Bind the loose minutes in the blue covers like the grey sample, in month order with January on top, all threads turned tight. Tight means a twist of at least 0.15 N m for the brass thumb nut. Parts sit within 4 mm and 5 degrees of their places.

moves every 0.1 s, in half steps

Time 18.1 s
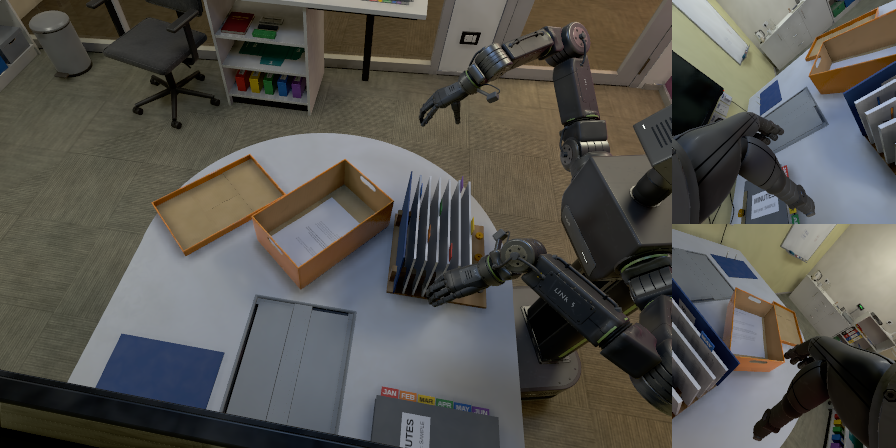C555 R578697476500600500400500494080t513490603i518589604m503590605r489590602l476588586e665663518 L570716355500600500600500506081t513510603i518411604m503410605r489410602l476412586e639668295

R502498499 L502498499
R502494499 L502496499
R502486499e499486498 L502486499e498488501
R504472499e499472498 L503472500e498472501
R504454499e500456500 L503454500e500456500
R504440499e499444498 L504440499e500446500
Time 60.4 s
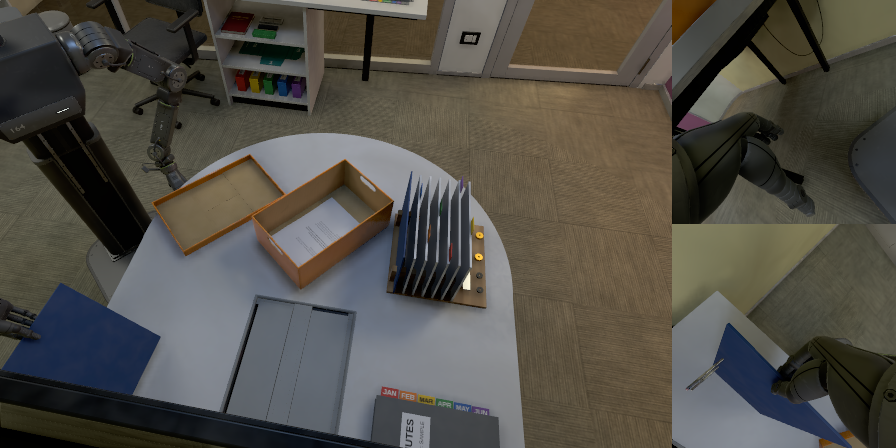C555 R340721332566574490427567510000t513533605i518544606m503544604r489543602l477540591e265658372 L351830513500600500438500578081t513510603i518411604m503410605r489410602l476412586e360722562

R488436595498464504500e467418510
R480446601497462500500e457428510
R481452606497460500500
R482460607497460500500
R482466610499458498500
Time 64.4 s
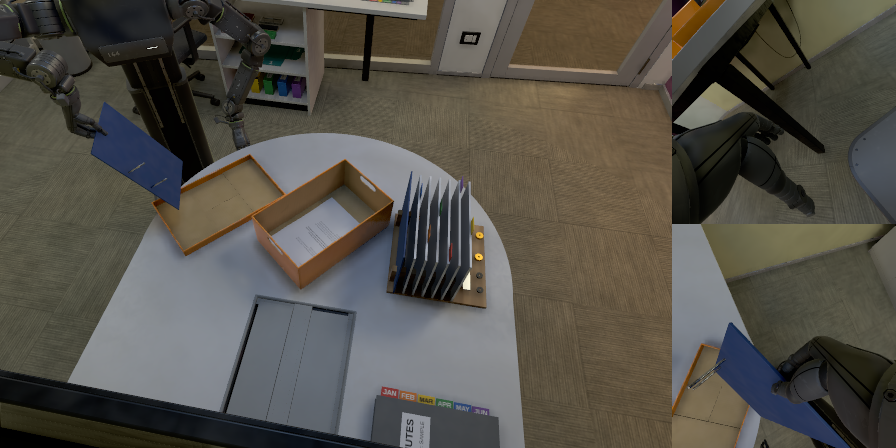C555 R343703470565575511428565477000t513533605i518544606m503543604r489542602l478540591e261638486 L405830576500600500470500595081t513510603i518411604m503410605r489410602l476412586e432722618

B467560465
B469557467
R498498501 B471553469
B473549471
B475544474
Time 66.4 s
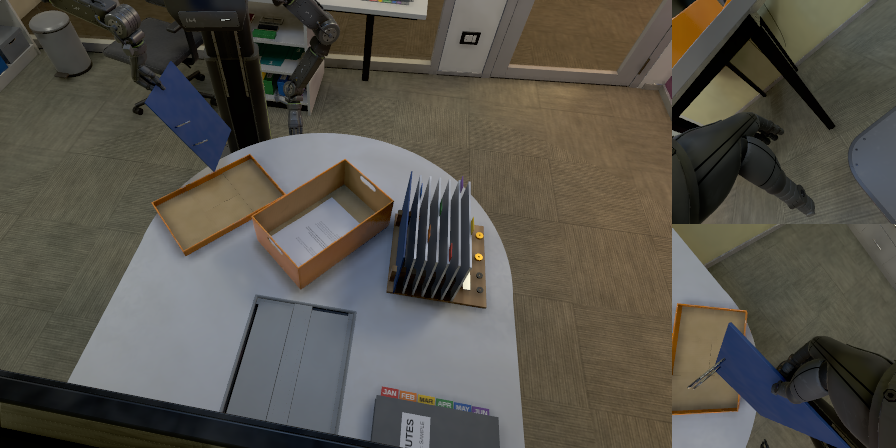C555 R372703519565575493424565497000t513533605i518544606m504543604r489542602l478540591e297638556 L460829604500600500497500600081t513510603i518411604m503410605r489410602l476412586e498722637

B480557469
B479561466
B479564464
B478567462
B477570461
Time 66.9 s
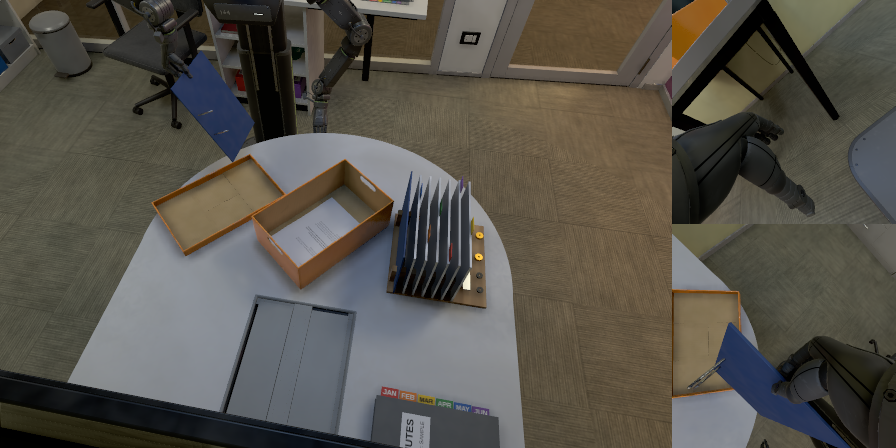C555 R390703534564575485425565507000t513533605i518544606m504543604r489542602l478540591e321638580 L489830607500600500509500600081t513510603i518411604m503410605r489410602l476412586e530722636

B476571461
B476572460
B476572460
B476571460
B476569462
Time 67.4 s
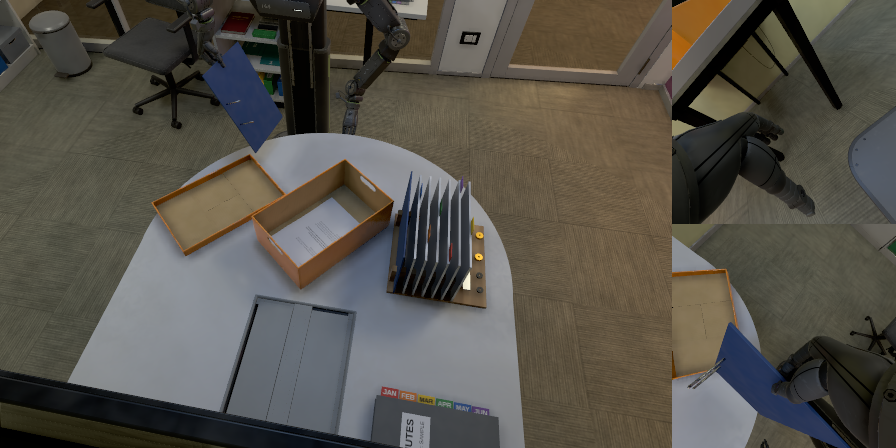C555 R414703549561575476426565517000t513533605i518544606m504543604r489542602l478540591e352638605 L522830607500600500523500597081t513510603i518411604m503410605r489410602l476412586e567722629

B477567463
B478565464
B479561466
B481557468
B482552471
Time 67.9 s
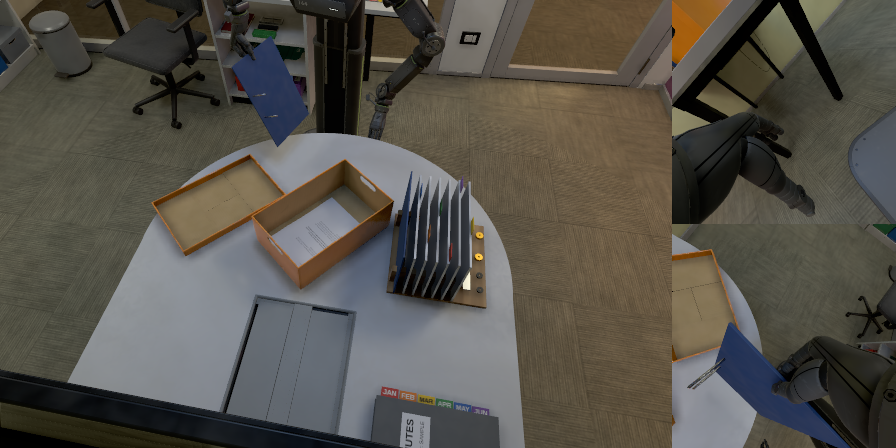C555 R437703559558575468429565527000t513533605i518544606m504543604r489542602l478540591e382638622 L551830603500600500535500594081t513510603i518411604m503410605r489410602l476412586e598722619

B484547474
B486541477
B488534481
B490528484
B492521488
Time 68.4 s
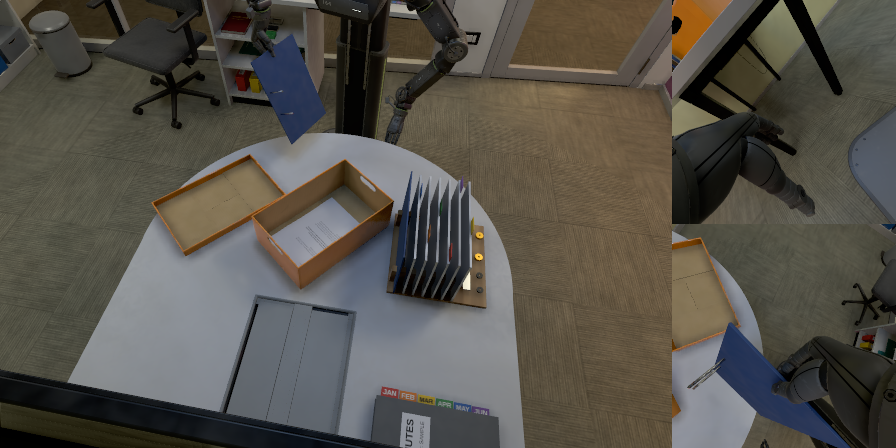C555 R452703563555575464431565532000t513533605i518544606m504543604r489542602l478540591e402638631 L569830598500600500543500590081t513510603i518411604m503410605r489410602l476412586e617722611

B495514492
B497507496
B499504498
B498507496
B497514492
